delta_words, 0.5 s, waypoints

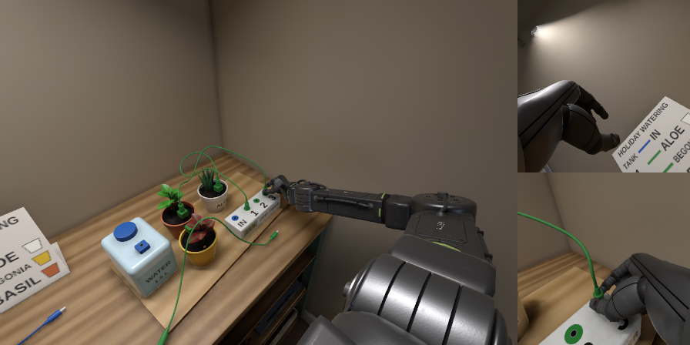R 26 540 611, -72 64 26, 27 -8 96, 1, tips 16 30 104, 14 50 105, 6 38 53, -9 35 47, -18 35 43. L -492 372 96, -58 53 62, 23 83 -50, 14, tips 13 -21 105, 13 -58 105, 6 -37 62, -8 -33 55, -18 -34 49. Base. Head -46 37. Camera 623, 0 61 79, 100 0 0

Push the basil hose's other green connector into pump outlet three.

R right 1 down 9 tipaway 0 close 1t499525488i504475487m500500500r500501500l500500500 L away 1t500500500i500500500m500500500r500500500l500500500 B500500500
